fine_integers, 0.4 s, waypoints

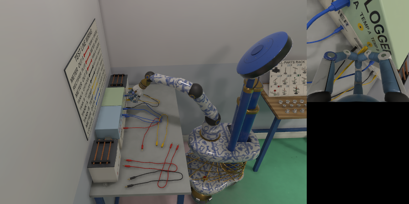R 659 -114 135, 61 -2 -79, 37 -87 31, 0, tips 0 -9 133, 5 3 131, -7 6 134. Base. Camera 474 1165 1134, 1 -78 -63, -100 1 -3
65864,-11396,13544,27255,6967,9202,6,0,-853,13321,537,322,13073,-732,573,13362,0,0,0

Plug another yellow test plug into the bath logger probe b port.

66282,-11422,13384,27242,6958,9228,0,0,84,12646,-313,-182,12402,417,-231,12397,17,1,2
